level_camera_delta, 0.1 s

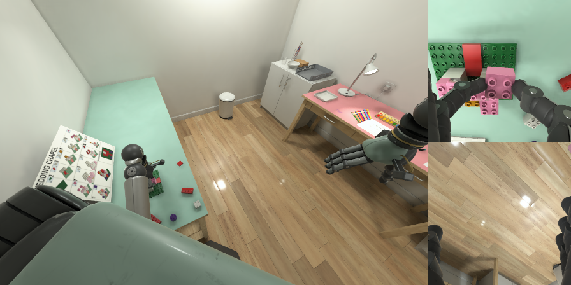R 447 400 225, 0 100 0, -94 0 34, 126, tips 0 -75 145, 23 74 147, 0 74 147, -23 74 147. L -322 688 335, 0 100 0, 38 0 -93, 25, tips 0 22 144, 23 -84 143, 0 -21 146, -23 -81 144. Base. Head 20 49. Camera 800, 0 75 66, 100 0 0

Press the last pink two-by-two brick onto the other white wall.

R500500500i500500500m500500500r500500500 L455489519500496500485t500476489i500495497m500536482r500500500 B500500500
